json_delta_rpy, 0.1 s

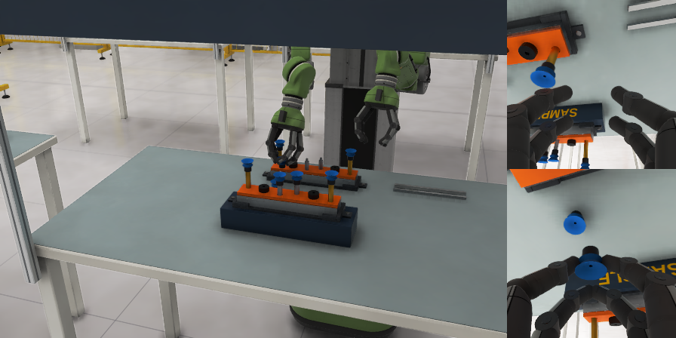R 578 -131 110, 45 -10 -89, 21 98 0, 20, tips 18 -18 145, 18 18 146, -18 5 146, -18 -4 146. L 488 118 162, 45 -9 -89, 19 98 0, 40, tips 19 28 147, 18 -28 146, -18 -28 146, -18 28 146. Base. Camera 1905 266 726, -85 -31 -42, -33 94 -3

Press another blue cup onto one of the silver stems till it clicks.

{"right": {"position": {"x": -19.1, "y": 16.6, "z": 7.1}, "rotation": {"roll": -0.2, "pitch": 0.3, "yaw": 0.8}, "grip": 0.04}, "left": {"position": {"x": 8.6, "y": 22.4, "z": -1.9}, "rotation": {"roll": -0.1, "pitch": 0.1, "yaw": 1.3}}}
